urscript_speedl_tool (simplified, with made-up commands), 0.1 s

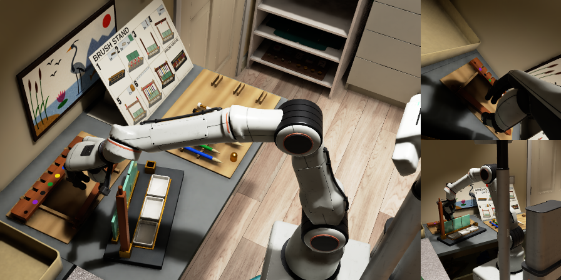R -256 1173 915, 7 98 20, -95 1 31, 34, tips 22 39 177, 34 94 178, 9 94 178, -14 57 94, -30 55 85. Base. Camera 2159, 5 73 69, 100 -7 0

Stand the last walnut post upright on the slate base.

speedl(in_tool([0.022, 0.001, 0.082, 0.00, 0.00, 0.00]), a=5)
rq_move(191)
set_thumb([0.000, 0.000, 0.000])
set_index([0.000, 0.000, 0.000])
set_middle([0.000, 0.000, 0.000])
set_ring([0.000, 0.000, 0.000])
set_little([0.000, 0.000, 0.000])
set_base([0.000, 0.000, 0.00])
